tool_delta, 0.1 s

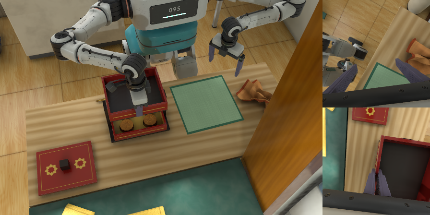R -77 1038 664, 0 100 0, -25 0 97, 8. L 294 1164 994, 6 100 8, 78 0 -62, 128. Base. Camera 1227, 0 84 55, 100 -1 0

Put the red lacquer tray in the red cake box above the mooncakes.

R500500521498500500492 L500500500 B500500500
